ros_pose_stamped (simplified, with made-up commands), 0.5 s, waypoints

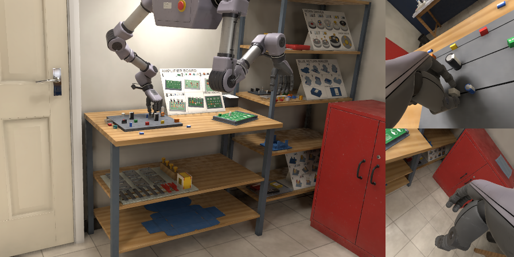R 313 -287 283, -21 -5 -98, 98 0 -21, 60, tips 15 9 125, 24 84 126, 5 84 125, -14 85 122, -36 84 110. L 166 420 37, 0 0 -100, -9 100 0, 9, tips 15 -29 125, 22 -63 126, 5 -43 74, -11 -40 66, -27 -37 60. Base. Camera -1194 -1232 564, 69 67 -27, 71 -70 6
right_pose: {position: {x: 0.3130, y: -0.2875, z: 0.2833}, orientation: {x: -0.701, y: -0.704, z: 0.093, w: 0.055}}
right_gripper: {position: 0.0600}
right_thumb: {thumb_x: 0.0153, thumb_y: 0.0092, thumb_z: 0.1246}
right_index: {index_x: 0.0239, index_y: 0.0842, index_z: 0.1257}
right_middle: {middle_x: 0.0050, middle_y: 0.0842, middle_z: 0.1253}
right_ring: {ring_x: -0.0142, ring_y: 0.0848, ring_z: 0.1217}
right_little: {little_x: -0.0359, little_y: 0.0844, little_z: 0.1095}
left_pose: {position: {x: 0.1660, y: 0.4201, z: 0.0375}, orientation: {x: -0.043, y: 0.999, z: 0.002, w: 0.002}}
left_gripper: {position: 0.0091}
left_thumb: {thumb_x: 0.0149, thumb_y: -0.0293, thumb_z: 0.1249}
left_index: {index_x: 0.0219, index_y: -0.0635, index_z: 0.1260}
left_middle: {middle_x: 0.0050, middle_y: -0.0434, middle_z: 0.0742}
left_ring: {ring_x: -0.0113, ring_y: -0.0403, ring_z: 0.0664}
left_little: {little_x: -0.0270, little_y: -0.0374, little_z: 0.0595}
base: {forward: 0.0000, left: 0.0000, turn_left: 0.000}

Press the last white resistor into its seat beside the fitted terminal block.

right_pose: {position: {x: 0.3133, y: -0.2868, z: 0.2834}, orientation: {x: -0.701, y: -0.705, z: 0.092, w: 0.055}}
right_gripper: {position: 0.0602}
right_thumb: {thumb_x: 0.0154, thumb_y: 0.0088, thumb_z: 0.1245}
right_index: {index_x: 0.0240, index_y: 0.0844, index_z: 0.1257}
right_middle: {middle_x: 0.0050, middle_y: 0.0837, middle_z: 0.1253}
right_ring: {ring_x: -0.0146, ring_y: 0.0855, ring_z: 0.1217}
right_little: {little_x: -0.0358, little_y: 0.0843, little_z: 0.1097}
left_pose: {position: {x: 0.1661, y: 0.4202, z: 0.0377}, orientation: {x: -0.043, y: 0.999, z: 0.002, w: 0.002}}
left_gripper: {position: 0.0000}
left_thumb: {thumb_x: 0.0149, thumb_y: -0.0410, thumb_z: 0.1240}
left_index: {index_x: 0.0204, index_y: -0.0514, index_z: 0.1252}
left_ring: {ring_x: -0.0114, ring_y: -0.0403, ring_z: 0.0665}
left_little: {little_x: -0.0270, little_y: -0.0374, little_z: 0.0596}
base: {forward: -0.0002, left: -0.0002, turn_left: 0.000}
